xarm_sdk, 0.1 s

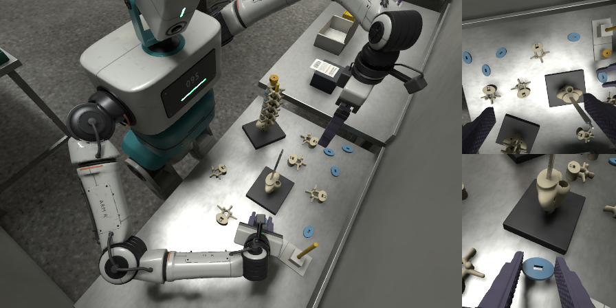R 461 -77 61, -20 63 -75, 95 30 0, 45. L 501 149 373, 0 0 -100, 0 -100 0, 128. Base. Camera 495 -337 873, -28 43 -86, 82 58 2
right.set_servo_cartesian([461.0, -77.1, 60.5, 179.9, -41.0, 107.7])
right.set_gripper_position(301)
left.set_servo_cartesian([500.5, 149.3, 373.0, 180.0, 0.1, 0.0])
left.set_gripper_position(850)
base.move(0.0, 0.0, 0.0)

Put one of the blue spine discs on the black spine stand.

right.set_servo_cartesian([466.9, -69.9, 114.9, 180.3, -38.1, 91.5])
right.set_gripper_position(263)
left.set_servo_cartesian([499.9, 148.9, 373.1, 180.0, 0.0, 0.0])
base.move(-0.1, 0.0, 0.0)
